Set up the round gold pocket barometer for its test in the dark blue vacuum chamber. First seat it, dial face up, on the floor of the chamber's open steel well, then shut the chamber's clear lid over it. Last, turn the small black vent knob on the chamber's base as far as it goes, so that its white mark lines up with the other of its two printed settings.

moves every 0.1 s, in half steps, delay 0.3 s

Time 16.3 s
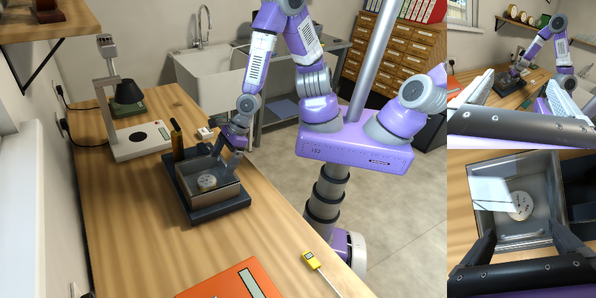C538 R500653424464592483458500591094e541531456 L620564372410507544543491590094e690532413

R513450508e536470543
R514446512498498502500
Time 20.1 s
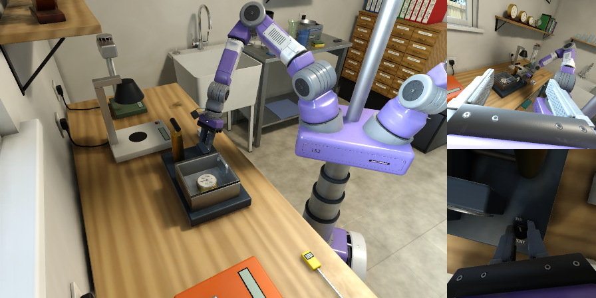C538 R483672472476593473425499566024e529560525 L620564372410507544543491590094e690531413

hold
R500500500500508500500
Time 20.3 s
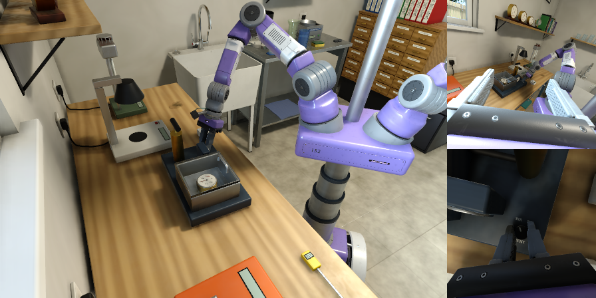C538 R483672472476593473425500566024e529560525 L620564372410507544543491590094e690531413

R500500500500518500500
R500500500500528500500
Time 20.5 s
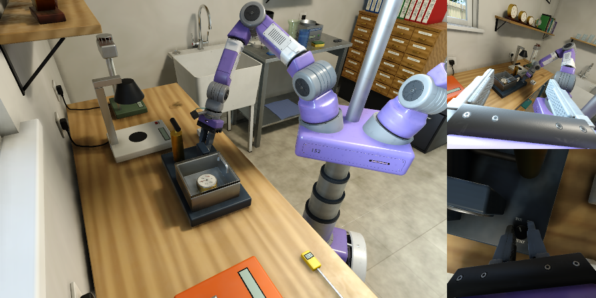C538 R483672472476593473425500566024e529561525 L620564372410507544543491590094e690531413

R500500502500534500500
R500500502500538500500
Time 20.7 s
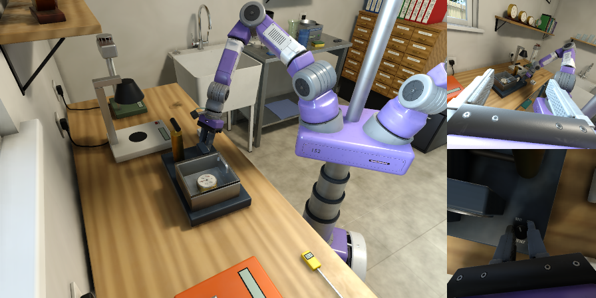C538 R483672472475593474427500569024e529560524 L620564372410507544543491590094e690531413

R500500502500540500500
R500500502500540500500
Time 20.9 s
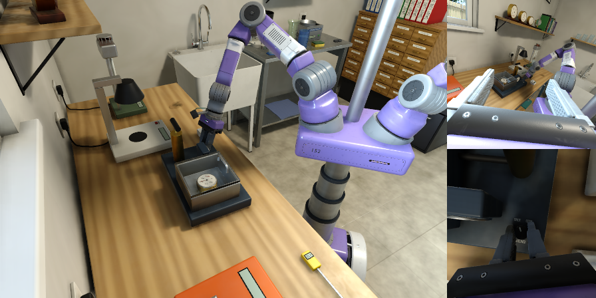C538 R483672472472593478435499576024e529560524 L620564372410507544543491590094e690531413

R500500502500540500500
R500500502500540498500
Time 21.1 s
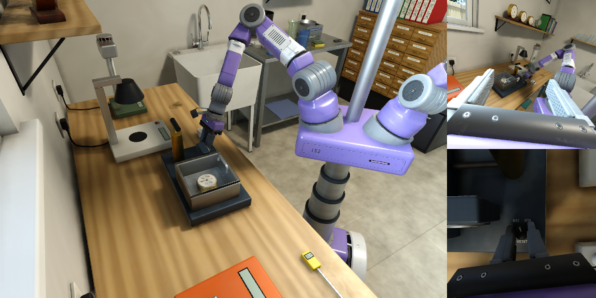C538 R483672472469593482447499585024e529563526 L620564372410507544543491590094e690532413

R502500502500538498500
R502500502498538500500
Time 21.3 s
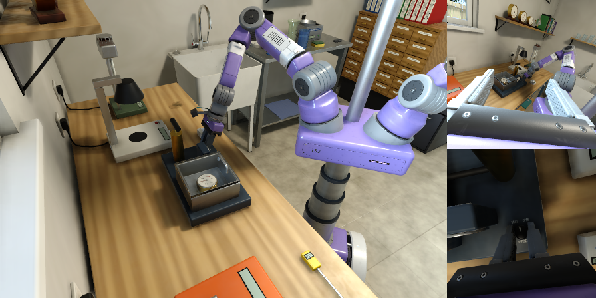C538 R483672472467593486460499592024e529565528 L620564372410507544543491590094e690532413

R502500502498540500500
R502500502500540500500
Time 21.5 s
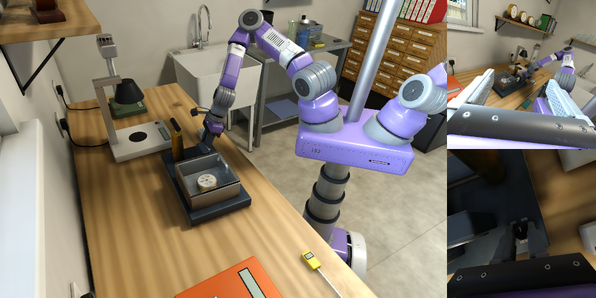C538 R482672472466594492474499597024e528567528 L620564372410507544543491590094e690531413

R502500502500540498500
R502502502500536498500
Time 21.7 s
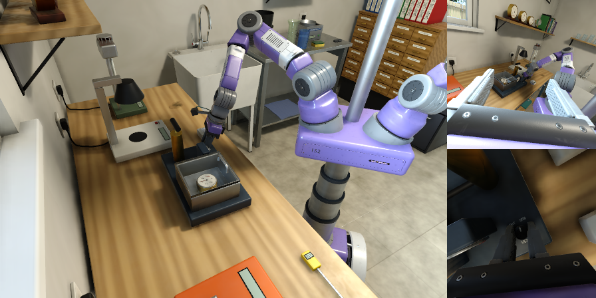C538 R482672472464593496488500599024e527569528 L620564372410507544543491590094e690531413

R502502502500532500500
R502502502500528500500
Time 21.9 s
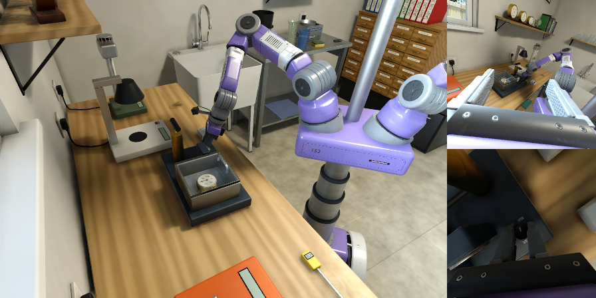C538 R482672473464593501503500600024e526571528 L620564372410507544543491590094e690531413

R502502502500526498500
R502502502500522498500
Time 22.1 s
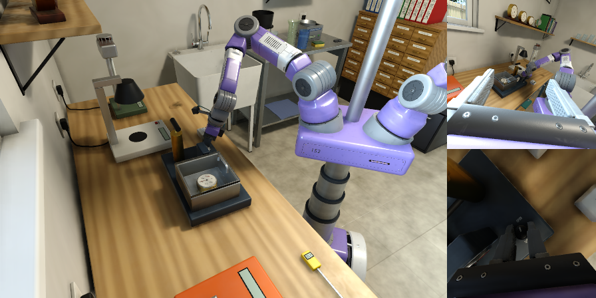C538 R482672473465593506516500599024e524573527 L620564372410507544543491590094e690531413

R500502502500516500500
hold
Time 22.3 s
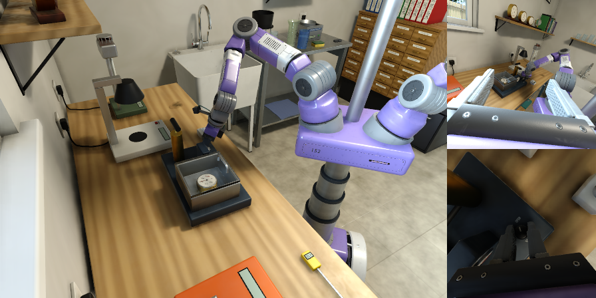C538 R483672473465593509525500597024e523574526 L620564372410507544543491590094e690531413

R500502500500504500500
hold
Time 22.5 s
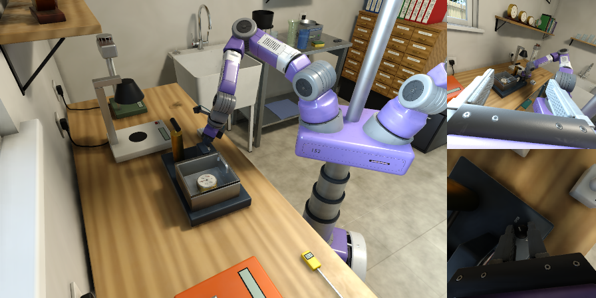C538 R483672473466593512532500595024e522575525 L620564372410507544543491590094e690531413

hold
R500500500500500500516
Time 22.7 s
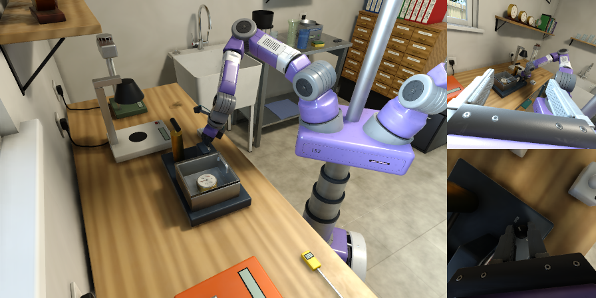C538 R483672473466593512534500594024e521575525 L620564372410507544543491590094e690531413

hold
hold
hold
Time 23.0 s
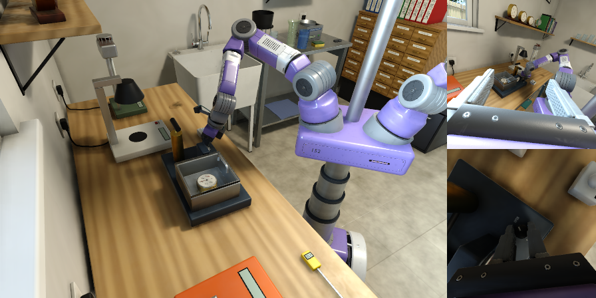C538 R483672473466593512535500594024e521575525 L620564372410507544543491590094e690531413

R500498500
R502486502
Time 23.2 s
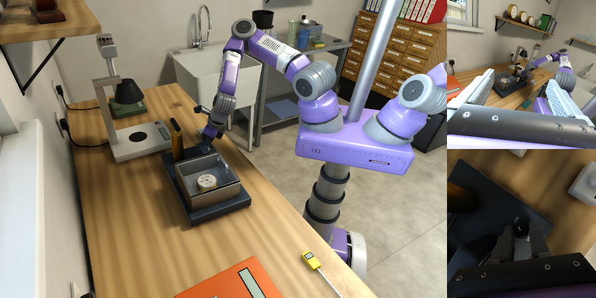C538 R483672473466593513535500594036e521575525 L620564372410507544543491590094e690532413

R505468503
R511444506
